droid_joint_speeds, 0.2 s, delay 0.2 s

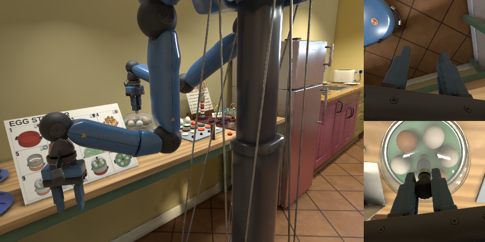R joints -24 46 66 0 -112 -170, 625 24 211, 0 0 -100, 23 -97 -1, 24. L joints 82 -7 121 0 -114 -112, 121 514 82, 0 1 -100, 50 86 1, 41. Torso joints 787. Base. Camera -503 612 446, 75 -61 -25, -64 -77 -5

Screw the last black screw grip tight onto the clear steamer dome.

[0.00, 0.00, -0.04, 0.00, 0.03, 0.00, 1.00, -0.01, 0.00, 0.00, 0.00, 0.00, 0.01, 0.56, 0.000, 0.000, 0.000, 0.00]
